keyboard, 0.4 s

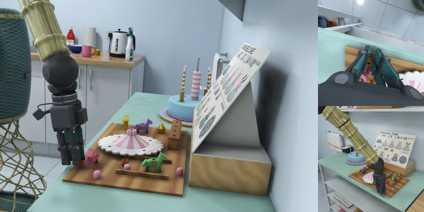R -203 367 809, 14 99 -2, 15 0 99, 15. Base. Camera 1244, 2 25 97, 100 -8 0

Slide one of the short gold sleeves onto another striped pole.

> r31 w1 x15
